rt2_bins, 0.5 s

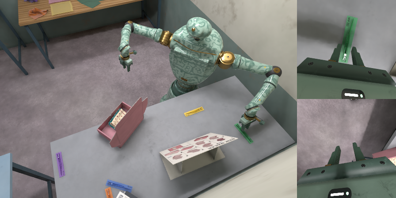R 396 -430 983, 0 -1 -100, 25 97 -1, 39. L 355 573 849, 17 25 -95, 83 -56 0, 33. Base. Camera 1170 205 2039, -48 -26 -84, -50 87 1

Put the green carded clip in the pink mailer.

0 128 128 128 128 128 128 165 130 132 107 128 128 128 189 128 128 128
